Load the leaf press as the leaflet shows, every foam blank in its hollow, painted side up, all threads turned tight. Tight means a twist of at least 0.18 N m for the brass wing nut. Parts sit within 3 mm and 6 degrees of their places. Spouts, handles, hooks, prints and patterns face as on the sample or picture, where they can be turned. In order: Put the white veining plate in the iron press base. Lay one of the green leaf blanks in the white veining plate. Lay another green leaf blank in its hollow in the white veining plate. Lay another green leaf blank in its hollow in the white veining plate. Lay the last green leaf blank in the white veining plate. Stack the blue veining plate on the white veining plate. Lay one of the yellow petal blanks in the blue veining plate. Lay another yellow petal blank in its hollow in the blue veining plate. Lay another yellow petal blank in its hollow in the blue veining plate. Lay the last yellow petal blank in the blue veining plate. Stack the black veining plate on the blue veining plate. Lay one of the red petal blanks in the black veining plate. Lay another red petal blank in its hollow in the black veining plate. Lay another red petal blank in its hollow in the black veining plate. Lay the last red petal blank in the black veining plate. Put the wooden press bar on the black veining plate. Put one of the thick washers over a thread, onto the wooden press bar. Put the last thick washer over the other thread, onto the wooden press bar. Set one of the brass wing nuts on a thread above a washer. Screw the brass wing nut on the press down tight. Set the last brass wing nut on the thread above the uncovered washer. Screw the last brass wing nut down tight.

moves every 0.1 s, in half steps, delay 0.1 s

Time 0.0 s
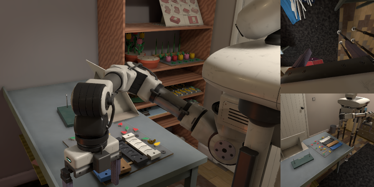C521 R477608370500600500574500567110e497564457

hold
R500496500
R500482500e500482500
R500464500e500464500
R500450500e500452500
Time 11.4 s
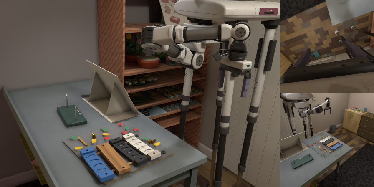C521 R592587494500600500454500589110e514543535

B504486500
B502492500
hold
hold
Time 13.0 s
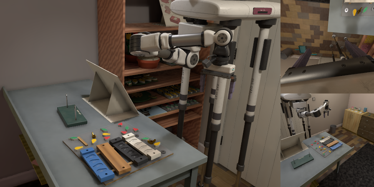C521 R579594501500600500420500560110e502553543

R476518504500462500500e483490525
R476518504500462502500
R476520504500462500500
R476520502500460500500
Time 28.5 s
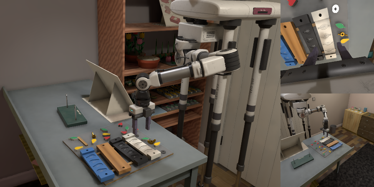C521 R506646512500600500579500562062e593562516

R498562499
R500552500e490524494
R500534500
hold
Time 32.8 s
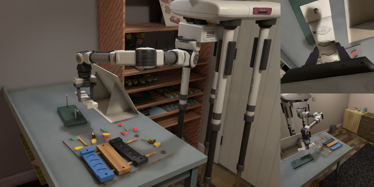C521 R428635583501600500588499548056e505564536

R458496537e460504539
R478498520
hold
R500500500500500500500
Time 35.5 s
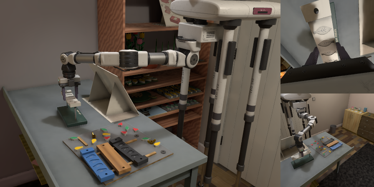C521 R407640594499600501589500546056e489571555

hold
hold
hold
R500514500
R500532500
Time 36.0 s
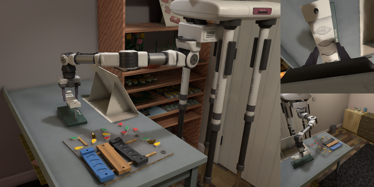C521 R407641594499600501589500546056e489572555

R502554500
R500564500e495530505
R500566500e496528507
R500560500
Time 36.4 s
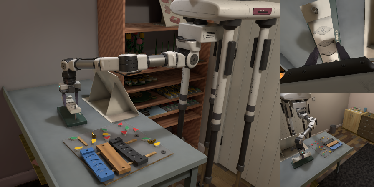C521 R407651594500600501589500546056e488577555

R500546502
R500532502
R500514500
hold
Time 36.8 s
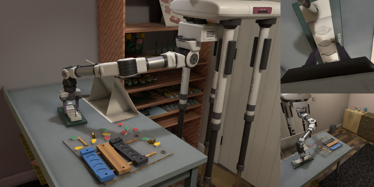C521 R407661595500600501589500546056e488582557

hold
R500500500500500500510
R500500500500500500507
hold
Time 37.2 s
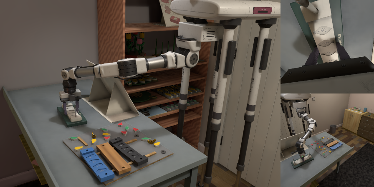C521 R407662595500600500589500546058e488582557

hold
hold
hold
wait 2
R500478500
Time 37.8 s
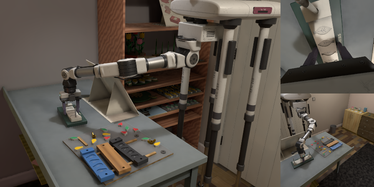C521 R407661595500600500589500546063e488582557

R502452500500498500500
R505422495500492500500e508454484
R512406489500488500500e513444478
R525400477500484500500e524436465
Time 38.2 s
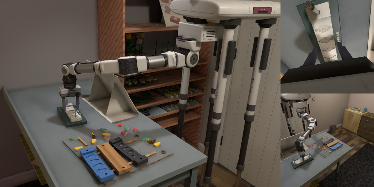C521 R408653594500600500588500548063e488578555

R543410465500484500500
R560430450500482500500
R572456441501482498500
R580484433501482498500e572478426
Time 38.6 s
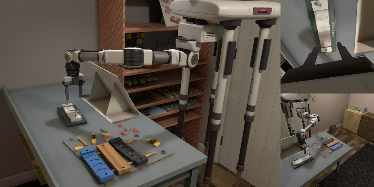C521 R416634587499600500582501558063e496566545

R583502430500482498466e579482429
R585516429500482498500e581488435
R583524430500482500500e580494441
R580532431500484500500e583504444
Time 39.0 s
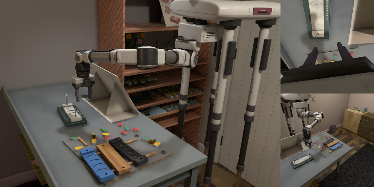C521 R434634572499600500572500569057e516562527

R578538433500484500500e581508451
R577548437501482498500e576514458
R572556441501482498500e570514466
R560568450500484500500
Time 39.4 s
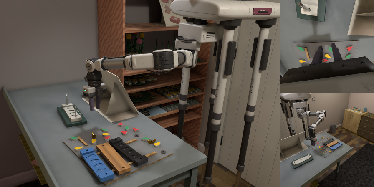C521 R449641559499600500564500577029e529563520

R546572460500486500500
R529568476500490500500
R514552488500492498500
R503530497
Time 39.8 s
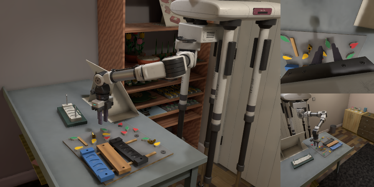C521 R458655551499600500556500583029e538570516

hold
R500500500
hold
hold
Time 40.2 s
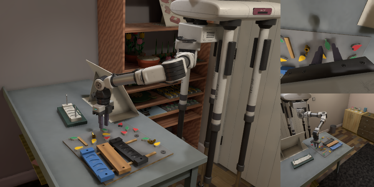C521 R459659551500600500555500584029e538572515

hold
R502512500500494500500
R502524500500490502497
R502530500e496508501
R502524500500498500500e496504501
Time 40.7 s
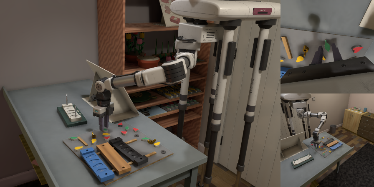C521 R459663551499600501551500586026e538574515

R500512500500500500497e496502501
Re500504500
R500500500500500500497
hold
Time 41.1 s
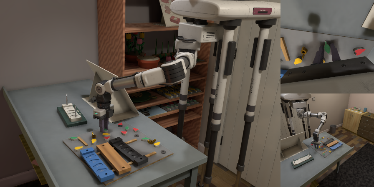C521 R459664551499600501551500586020e537574516

R500500500500500500497
hold
R500500500500500500497
hold
R500500500500500500497
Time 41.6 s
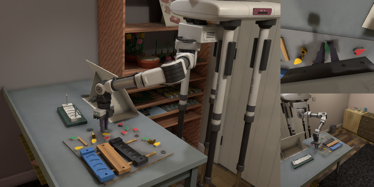C521 R459664551499600501551500586017e537574516

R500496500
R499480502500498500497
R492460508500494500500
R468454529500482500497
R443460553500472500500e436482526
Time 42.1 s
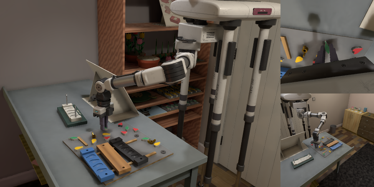C521 R459660551499600500549500587015e538572516

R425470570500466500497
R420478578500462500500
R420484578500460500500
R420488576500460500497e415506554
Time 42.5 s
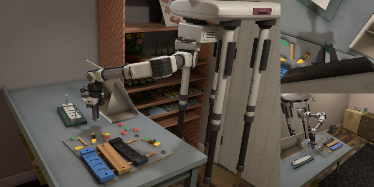C521 R445653564500600500529500596014e523571522

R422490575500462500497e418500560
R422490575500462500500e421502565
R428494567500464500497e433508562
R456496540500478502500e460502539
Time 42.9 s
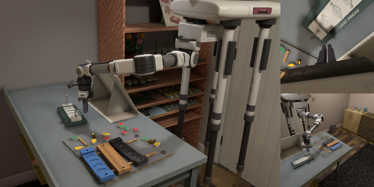C521 R427651582500600501497499600000e502572538

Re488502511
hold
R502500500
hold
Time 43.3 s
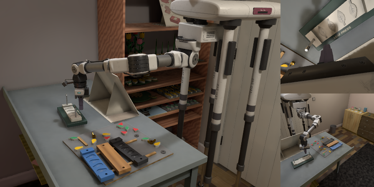C521 R424651585500600501491499600000e500573539

R501500498
R513500486500510500500
R526502473500522500500
R538504462500530500500
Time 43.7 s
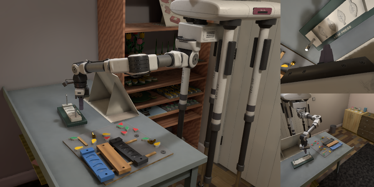C521 R425651584499600501493499600000e501573538

R543506458500534500500
R545506458500538500500e541494465
R544506460500538500526e543490467
R544504462500538500500
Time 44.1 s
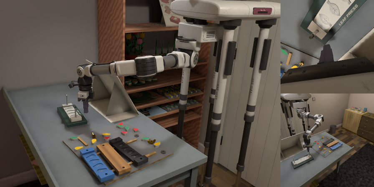C521 R434652575499600501521500598000e512572529

R545504464500536498500
R545504464500536498500
R543506467500538500500
R544506469500538500500e545496474
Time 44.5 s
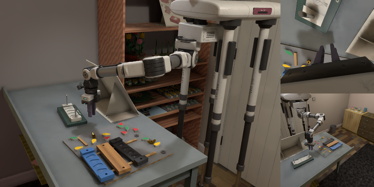C521 R442653568500600500542500591027e519572524

R546506470500538500500e546494476
R547504472500536500500e546490478
R547506474500536500500
R547506474500536498500
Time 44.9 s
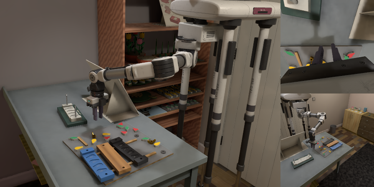C521 R451654562499600501565500576026e528571519

R549508475500538498500
R550506479500538500500
R551506481500538500500
R553506483500536500500e545488489
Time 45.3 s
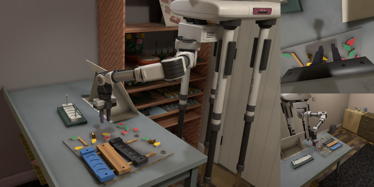C521 R461655557499600500583500556026e538570515

R554508486500536500500
R555508490500536500500
R558508494500538498500
R559508498500538498500
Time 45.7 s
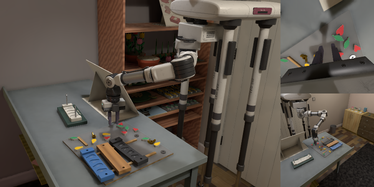C521 R474657554499600500596501529026e551568512

R561508503500536500500
R556508509500532500500e542490496
R548506511500528500500e534488498
R529504507500518500500
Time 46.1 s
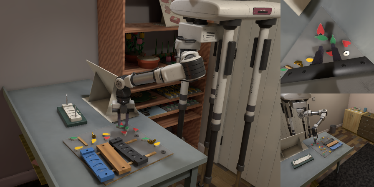C521 R484658554499600500600501507026e558567512

hold
hold
hold
hold
hold
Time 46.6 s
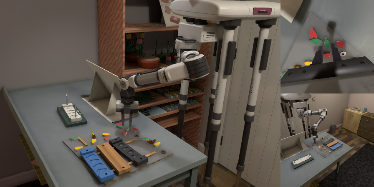C521 R488659555499600500600501499026e561567512

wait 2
R500514502
R500526502500500500497
R500528500
R500522498
R500514500
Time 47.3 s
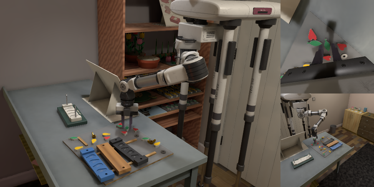C521 R488663555500600500600500499026e560569511

hold
R500500500500500500497
hold
R500500500500500500497
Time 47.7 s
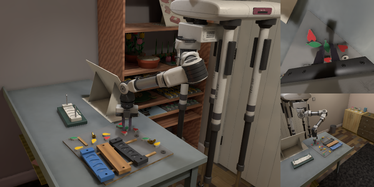C521 R488665555500600500600500499020e559570511

R500500500
R500500500500500500497
hold
R500500500500500500497
R500496500
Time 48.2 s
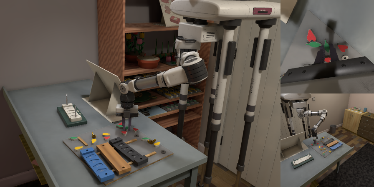C521 R488665555499600500600501499016e559570511

R498478500500502500497
R491460504500506500500
R460456514500514500497e461474508
R427462529500524500500
